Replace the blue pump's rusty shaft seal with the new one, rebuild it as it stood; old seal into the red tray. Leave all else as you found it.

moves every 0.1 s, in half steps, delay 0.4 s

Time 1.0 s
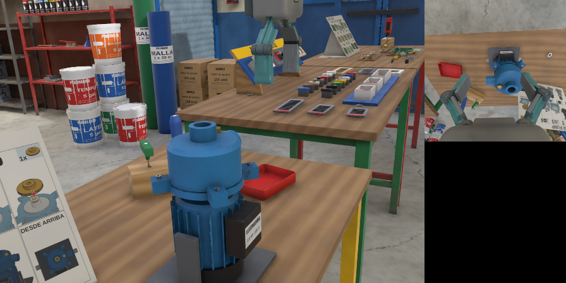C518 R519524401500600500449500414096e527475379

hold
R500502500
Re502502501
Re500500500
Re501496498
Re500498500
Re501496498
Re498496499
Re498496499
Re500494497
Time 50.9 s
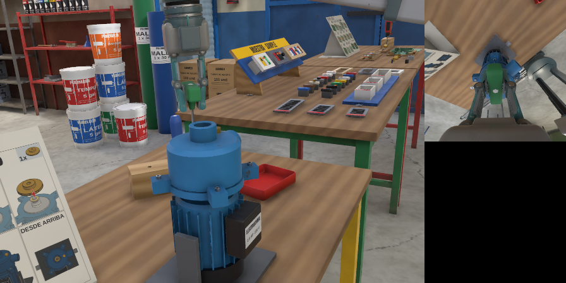C518 R484536423503600499590498544020e505484414

R500484500500524500500
R503488501501574502500
R503496501500612500500
R504498502500634500500
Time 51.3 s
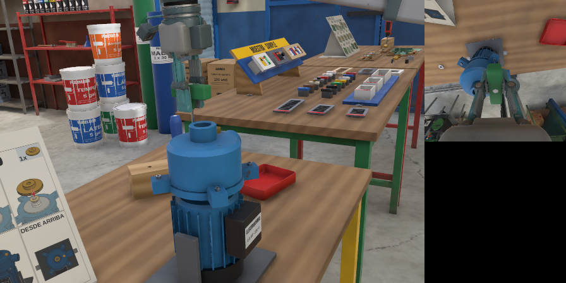C518 R484535423503600500557498582020e505483413

R503500501500644500500
R503500501500648500500
R502500499500650500500
R503500498500650500500
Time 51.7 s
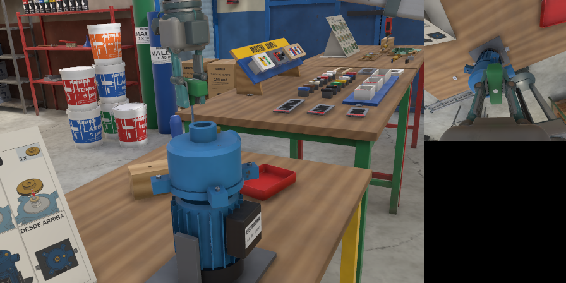C518 R484534423502600499591498541020e506482414

R503498498500650500500
R503498498500650500500
R501500497500650500500
R500500496500650500500
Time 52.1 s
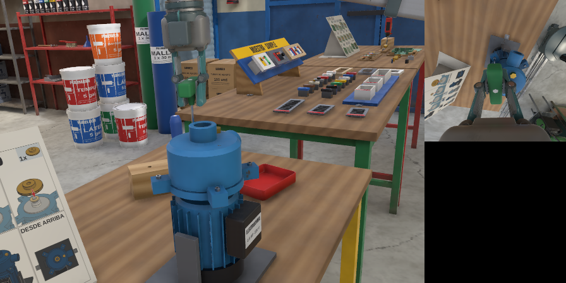C518 R485534423501600498590498457020e507482414

R500500496500650500500
R500500496500652500500
R499500498500652500500
R499500498500650500500
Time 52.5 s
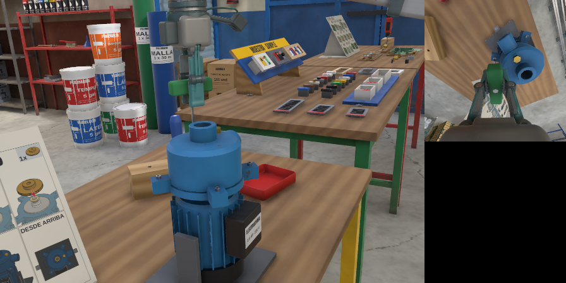C518 R485534422499600498524498403020e508482414

R497500499500650500500
R496500498500650500500
R496500498501650502500
R497500499501650502500
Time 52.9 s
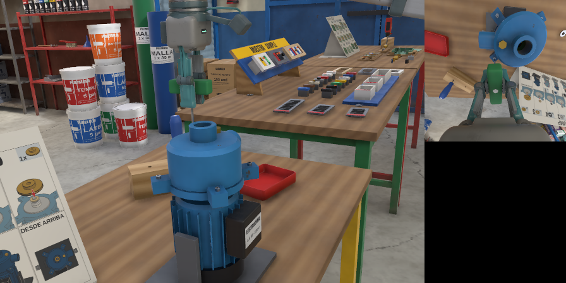C518 R485534422498600500440499420020e509482412

R498498501500652500500
R497498502500652500500
R497500502500650500500
R497500502500650500500
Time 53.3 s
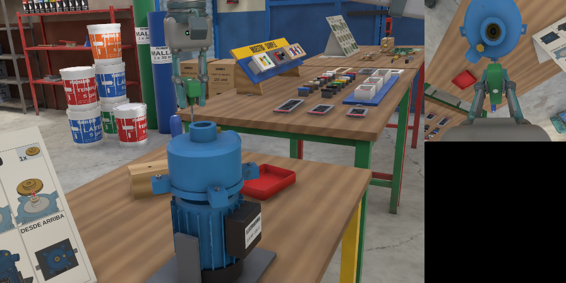C518 R484534421498600502400498495020e508482411

R499502503500650500500
R499502503500648500500
R499504503500632500500
R501506502500608500500
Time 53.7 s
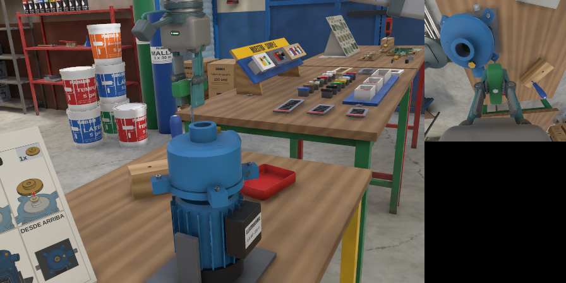C518 R484534422500600503433498574020e506482411

R501510502500568500500
R501514502500534500500
hold
hold
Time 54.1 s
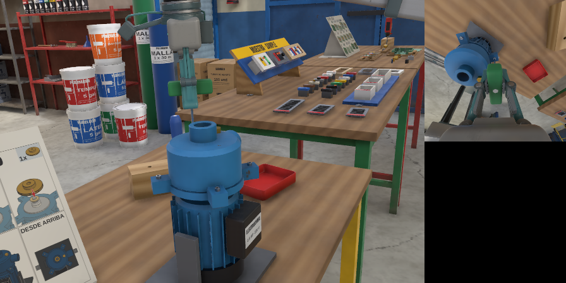C518 R484534422502600501506498600020e505482412

hold
hold
R499504498500466500500
R499504498500428500500
